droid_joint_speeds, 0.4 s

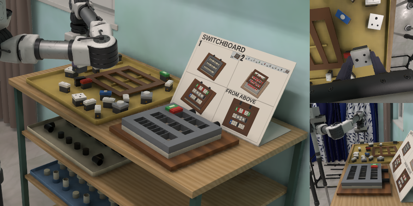R joints 61 91 -77 129 99 -98 -24, 604 23 139, 0 1 -100, -100 -4 0, 43. Torso joints 625. Base. Camera -545 -1455 818, 66 62 -41, 70 -71 5

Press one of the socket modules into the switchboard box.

[0.54, 0.07, -0.07, -0.18, -0.01, 0.08, -0.65, 0.70, 0.003, 0.000, 0.000, 0.000]
